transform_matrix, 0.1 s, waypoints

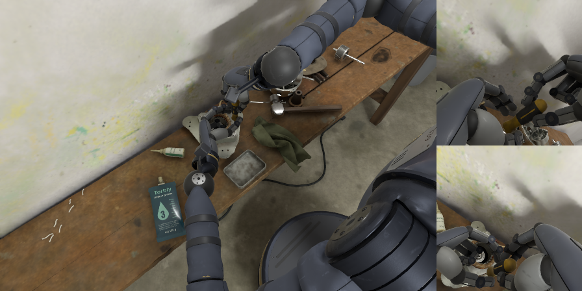R 488 62 193, 0 1 -100, 100 -6 0, 14, tips 15 31 125, 23 60 125, 6 61 125, -10 43 56, -22 42 51. L 493 68 149, -3 -100 -8, -100 3 0, 29, tips 15 -25 124, 24 -68 125, 6 -69 126, -10 -40 66, -22 -39 59. Base. Camera 137 405 783, 41 -33 -85, -66 -75 -3
right matrix: 0.059 0.998 0.003 0.488 0.998 -0.059 0.013 0.062 0.013 0.002 -1.000 0.193; gripper: 0.014; thumb: 0.015 0.031 0.125; index: 0.023 0.060 0.125; middle: 0.006 0.061 0.125; ring: -0.010 0.043 0.056; little: -0.022 0.042 0.051
left matrix: -0.002 -1.000 -0.030 0.493 -0.076 0.030 -0.997 0.068 0.997 0.000 -0.076 0.149; gripper: 0.029; thumb: 0.015 -0.025 0.124; index: 0.024 -0.068 0.125; middle: 0.006 -0.069 0.126; ring: -0.010 -0.040 0.066; little: -0.022 -0.039 0.059
base: 0.000 0.000 0.000

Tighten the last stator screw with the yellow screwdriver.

right matrix: 0.542 0.840 0.001 0.490 0.840 -0.542 0.001 0.062 0.001 0.001 -1.000 0.193; gripper: 0.001; thumb: 0.015 0.043 0.121; index: 0.023 0.056 0.124; middle: 0.006 0.055 0.124; little: -0.022 0.041 0.052
left matrix: -0.002 -1.000 -0.031 0.493 -0.077 0.031 -0.997 0.069 0.997 0.001 -0.077 0.149; little: -0.021 -0.039 0.059
base: 0.000 0.000 0.001
